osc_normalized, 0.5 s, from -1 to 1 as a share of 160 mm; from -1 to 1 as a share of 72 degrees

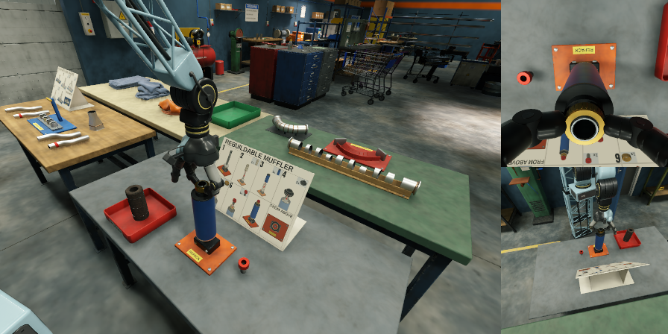R 592 -115 270, 0 0 -100, 35 94 0, 34, tips 0 -30 158, 30 99 175, 0 28 160, -30 99 175. Base. Camera 136 -439 702, 79 30 -54, 38 -92 4

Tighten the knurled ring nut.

[-0.002, -0.002, 0.003, -0.003, -0.001, -0.719, 0.75, 0.000, -0.015, 0.002, 0.000, -0.019, 0.006, 0.000, 0.018, 0.008, 0.000, -0.022, 0.012, 0.000, 0.000, 0.000]
